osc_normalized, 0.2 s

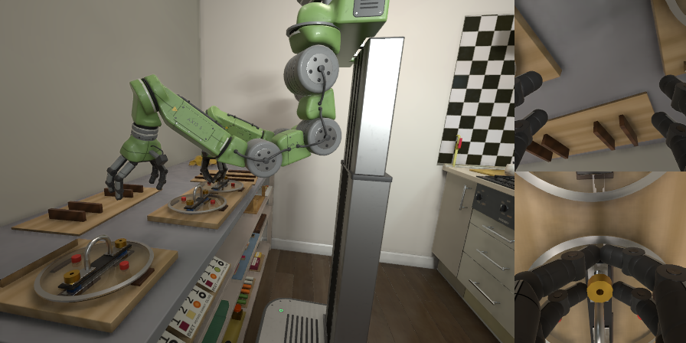R 452 -43 85, 1 0 -100, 100 0 1, 0, tips 18 -6 146, 18 7 146, -18 17 147, -18 -18 146. L 518 337 150, 32 -13 -94, 39 92 0, 96, tips 18 56 146, 18 -56 146, -18 -55 147, -18 56 147. Base. Camera 71 898 344, 20 -96 -22, -98 -21 3

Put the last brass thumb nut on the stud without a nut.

[-0.016, -0.015, -0.054, 0.042, 0.010, 0.000, 1.00, 0.000, 0.000, 0.000, 0.000, 0.000, 0.000, 0.000, 0.000, 0.000, 0.000, 0.000, 0.000, 0.000, 0.000, 0.000, 0.000, 0.000, 0.000, -0.52, 0.000, 0.000, 0.000, 0.000, 0.000, 0.000, 0.000, 0.000, 0.000, 0.000, 0.000, 0.000, 0.000, 0.000, 0.000]
